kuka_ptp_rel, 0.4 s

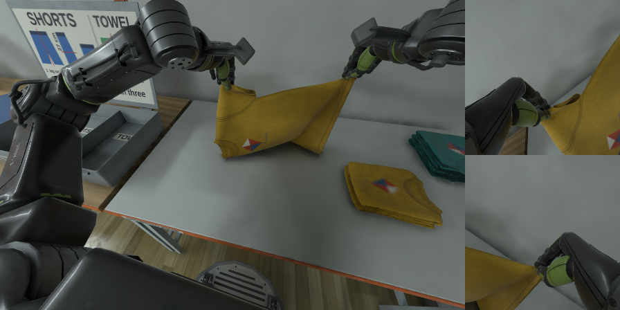R joints 141 39 -125 103 -114 46 -108, 594 -155 308, 48 5 -88, 87 10 48, 0, tips 15 42 122, 21 48 125, 6 48 126, -12 47 122, -27 49 110. L joints 99 47 -66 120 53 -87 63, 515 150 282, 44 -4 -90, -90 7 -44, 0, tips 15 -39 126, 22 -52 126, 6 -49 127, -12 -47 122, -27 -49 110. Torso joints 292. Base. Camera 99 22 460, 65 18 -73, 27 -96 0

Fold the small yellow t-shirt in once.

R: PTP_REL {A1 -1.32, A2 0.01, A3 -0.26, A4 -3.43, A5 -2.83, A6 -0.49, A7 0.73}
L: PTP_REL {A1 0.26, A2 -4.69, A3 -1.02, A4 -2.74, A5 -2.35, A6 -1.34, A7 1.80}
